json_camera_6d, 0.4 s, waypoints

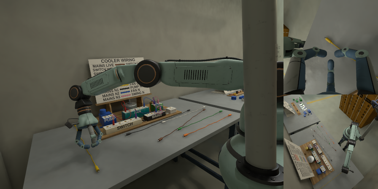R -214 230 624, 29 94 -18, -48 31 82, 23, tips 0 -20 133, 16 10 133, -17 10 133. Base. Camera 1227, -6 -97 -22
{"arm": {"position": [-0.214, 0.230, 0.624], "rotation": [-0.826, 0.154, -0.542, -0.481, 0.309, 0.821], "gripper": 0.023, "thumb": [0.000, -0.020, 0.133], "index": [0.016, 0.010, 0.133], "middle": [-0.017, 0.010, 0.133]}, "base": [0.000, 0.000, 0.000]}

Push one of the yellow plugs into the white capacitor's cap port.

{"arm": {"position": [-0.214, 0.257, 0.620], "rotation": [-0.830, 0.175, -0.529, -0.460, 0.319, 0.828], "gripper": 0.023, "thumb": [0.000, -0.020, 0.133], "index": [0.017, 0.010, 0.132], "middle": [-0.017, 0.010, 0.132]}, "base": [0.000, 0.000, 0.000]}
